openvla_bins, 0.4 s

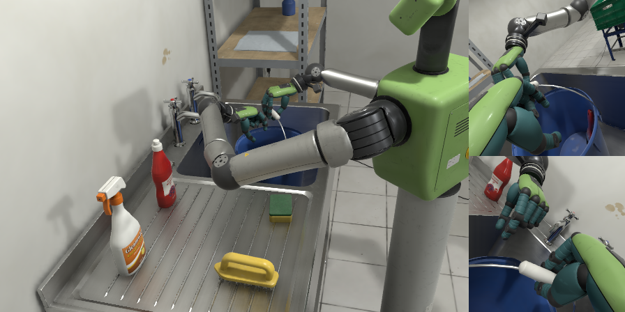R 127 -148 1656, -35 85 40, -92 -23 -33, 3, tips 16 28 124, 21 46 124, 4 46 124, -13 50 121, -28 53 109. L 84 -79 1568, 43 69 58, -69 67 -28, 27, tips 14 -17 125, 16 -76 125, 6 -43 74, -10 -40 66, -22 -40 60. Camera 1763, -7 -84 -53

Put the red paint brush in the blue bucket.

128 128 128 128 128 128 0 128 128 128 128 128 128 128 128 128 128 128 128 128 128 128 129 115 92 138 132 120 73 128 128 128 128 128 128 128 128 128 128 128 128 128 128 128
